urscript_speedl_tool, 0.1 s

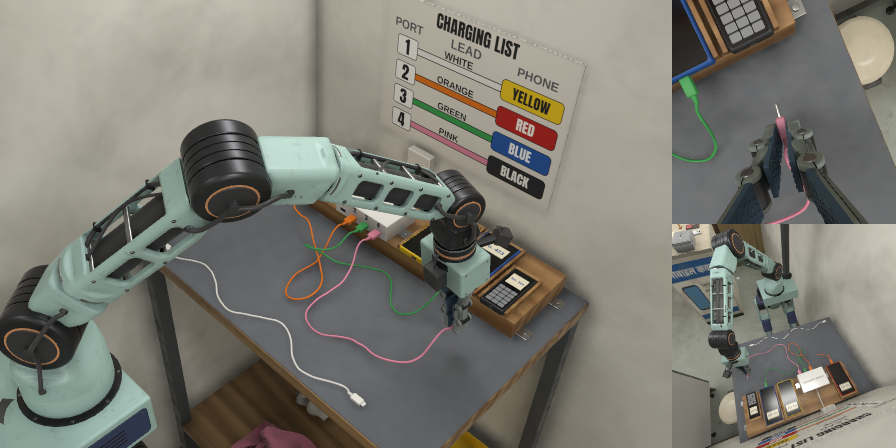R 216 908 833, 14 98 10, 58 0 -81, 8. Base. Camera 1843, 1 65 76, 100 -2 0

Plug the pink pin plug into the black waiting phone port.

speedl(in_tool([0.022, -0.015, 0.026, 0.02, 0.01, -0.38]), a=5)
rq_move(255)
set_base([0.000, 0.000, 0.00])
